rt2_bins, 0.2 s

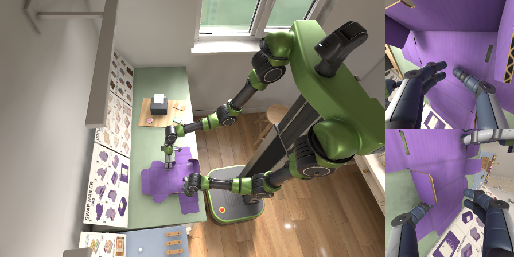R 570 -82 56, 19 78 -59, -8 61 79, 53, tips 0 -36 146, 12 34 147, -12 34 147. L 468 30 25, 8 -58 -81, 16 81 -56, 11, tips 0 14 145, 12 -14 147, -12 -14 147. Base. Camera 591 453 1387, -15 -51 -85, -98 18 6

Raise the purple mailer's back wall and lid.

0 120 127 137 133 120 130 149 128 128 127 128 128 128 128 128 128 128 128 128 128 128 128 179 128 128 128 128 128 128 128 128 128 128 128 128
